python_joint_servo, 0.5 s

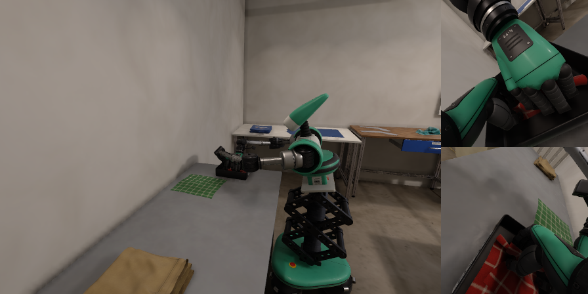R joints 82 29 -67 90 89 -75 -35, 521 -4 36, 0 -10 -100, 0 100 -10, 28, tips 15 25 124, 21 69 125, 4 69 126, -12 69 121, -28 70 109. L joints 96 23 -87 62 121 -60 -59, 618 -4 37, 1 -12 -99, -5 99 -12, 29, tips 15 -25 124, 21 -69 126, 4 -69 125, -13 -69 122, -28 -71 109. Torso joints 165. Base. Camera 42 1440 681, 38 -88 -29, -92 -40 -1
right.servo_j([1.423, 0.505, -1.172, 1.570, 1.549, -1.317, -0.618])
right.gripper.move(0.028)
right.move_thumb(0.015, 0.025, 0.124)
right.move_index(0.021, 0.069, 0.125)
right.move_middle(0.004, 0.069, 0.126)
right.move_ring(-0.012, 0.069, 0.121)
right.move_little(-0.028, 0.070, 0.109)
left.servo_j([1.674, 0.395, -1.523, 1.078, 2.103, -1.045, -1.030])
left.gripper.move(0.029)
left.move_thumb(0.015, -0.025, 0.124)
left.move_index(0.021, -0.069, 0.126)
left.move_middle(0.004, -0.069, 0.125)
left.move_ring(-0.013, -0.069, 0.122)
left.move_little(-0.028, -0.071, 0.109)
torso.move(0.165)
base.move(0.000, 0.000, 0.000)

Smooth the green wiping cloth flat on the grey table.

right.servo_j([1.493, 0.501, -1.155, 1.573, 1.597, -1.368, -0.586])
right.gripper.move(0.029)
right.move_thumb(0.015, 0.026, 0.124)
right.move_index(0.021, 0.068, 0.125)
right.move_ring(-0.012, 0.069, 0.122)
right.move_little(-0.028, 0.071, 0.109)
left.servo_j([1.728, 0.402, -1.500, 1.093, 2.105, -1.093, -0.982])
left.move_ring(-0.013, -0.069, 0.121)
